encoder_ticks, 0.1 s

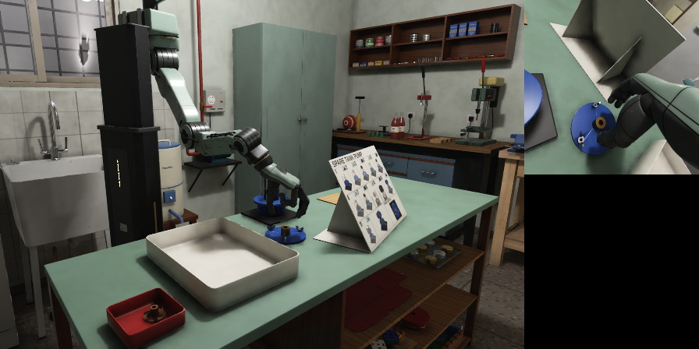R joints 109 39 60 25 -71 -43, -59 -698 88, 0 0 -100, 38 -93 0, 69, tips 20 12 149, 31 100 150, 8 100 150, -13 48 79. Torso joints 682. Base. Camera -1015 -1227 457, 82 53 -22, 55 -84 0
3288,2486,2736,2331,1237,1554,69,20,12,149,31,100,150,8,100,150,-13,48,79,682,0,0,2048

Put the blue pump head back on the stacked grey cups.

3288,2486,2732,2331,1240,1552,68,20,14,149,31,99,150,8,98,150,-14,48,80,682,0,0,2048
